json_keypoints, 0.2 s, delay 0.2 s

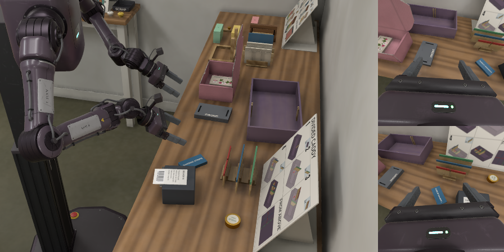R 461 -150 1042, 81 11 -57, 14 -99 0, 110. L 463 146 1041, 81 -12 -57, -14 -99 0, 92. Base. Camera 437 -1381 1984, 4 80 -60, 100 -5 0
{"right": {"points": [363.8, -162.7, 1110.2, 452.7, -85.2, 1041.4, 470.3, -214.0, 1041.9]}, "left": {"points": [366.3, 159.7, 1110.0, 455.4, 90.1, 1041.1, 471.5, 201.1, 1040.9]}, "base": [0.0, 0.0, 0.000]}

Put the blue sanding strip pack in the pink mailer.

{"right": {"points": [364.0, -163.7, 1110.0, 452.9, -86.2, 1041.1, 470.5, -215.0, 1041.7]}, "left": {"points": [366.7, 159.2, 1109.6, 455.8, 89.5, 1040.7, 471.8, 200.5, 1040.4]}, "base": [-7.7, -108.3, 0.052]}
